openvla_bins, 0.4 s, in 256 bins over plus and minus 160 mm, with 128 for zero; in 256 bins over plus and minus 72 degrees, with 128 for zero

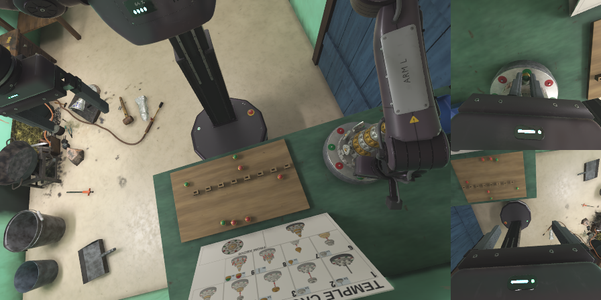R -290 -66 427, 19 31 93, -95 28 10, 110. L 407 71 648, 20 26 95, -97 -11 23, 16. Base. Camera 778, -19 -31 -93

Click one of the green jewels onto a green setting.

128 128 128 128 128 128 255 128 128 130 128 128 128 1 128 128 128
